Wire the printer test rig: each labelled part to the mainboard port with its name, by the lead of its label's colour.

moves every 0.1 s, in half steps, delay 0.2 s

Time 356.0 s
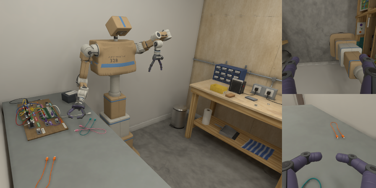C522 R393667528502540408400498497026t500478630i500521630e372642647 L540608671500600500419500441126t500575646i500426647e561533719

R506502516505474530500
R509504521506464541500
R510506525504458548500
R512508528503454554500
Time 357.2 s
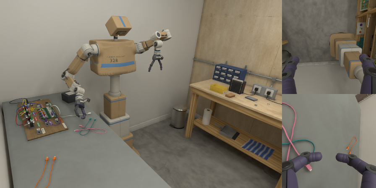C522 R399674543527560425478428435026t500478630i500521630e341626639 L539608671500600500419500441126t500575646i500426647e562533719

R505508530494444550500
R504506532494444548500
R504508534492442548500
R504508532492442548500
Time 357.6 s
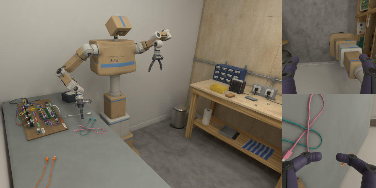C522 R400677549532568434531426440026t500478630i500521630e334617632 L539608671500600500419500441126t500575646i500426647e562533719

R504506534491440543500
R502504533492440541500
R502506535492440539500
R503504536490438539500
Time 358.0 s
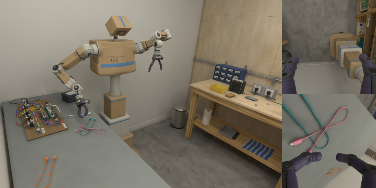C522 R401679556535575443574441468026t500478630i500521630e330608625 L539608671500600500419500441126t500575646i500426647e562533719

R503504540491436537500
R502504542491436535500
R502504542492436533500
R502504544493434529500
